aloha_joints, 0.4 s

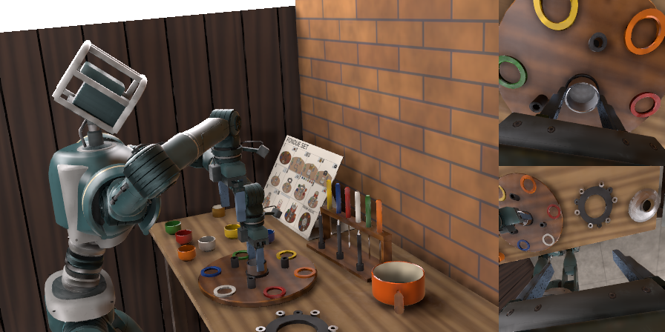R joints -5 116 33 128 -54 93 -133, 295 -294 319, 0 0 -100, 0 -100 0, 110. L joints 87 4 -104 84 -91 76 -99, 424 -51 52, -1 0 -100, 1 -100 0, 57. Torso joints 382. Base. Camera -104 -1618 803, 31 91 -27, 94 -34 -8
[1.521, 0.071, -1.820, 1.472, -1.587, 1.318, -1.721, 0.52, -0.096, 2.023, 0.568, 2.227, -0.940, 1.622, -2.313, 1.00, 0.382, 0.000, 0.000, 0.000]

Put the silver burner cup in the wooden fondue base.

[1.510, 0.068, -1.827, 1.465, -1.596, 1.310, -1.723, 0.66, -0.096, 2.023, 0.568, 2.227, -0.940, 1.622, -2.313, 1.00, 0.382, 0.000, 0.000, 0.000]
